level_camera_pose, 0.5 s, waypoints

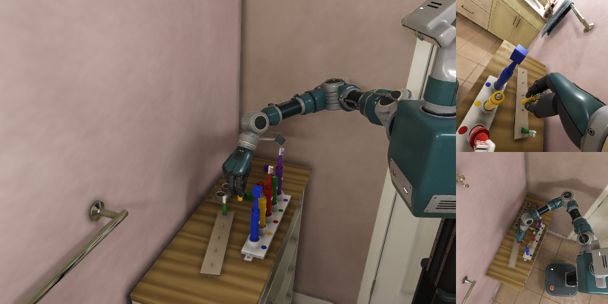R 44 680 1040, 0 100 0, -55 0 -84, 6, tips 16 37 124, 24 59 125, 7 57 125, -10 41 56, -22 41 51. Base. Camera 1703, 0 46 89, 100 -1 0
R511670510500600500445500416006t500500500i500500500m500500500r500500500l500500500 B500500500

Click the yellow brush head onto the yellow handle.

R524660507500600500417500444000t501519493i498491497m499489495r500502499l500501499
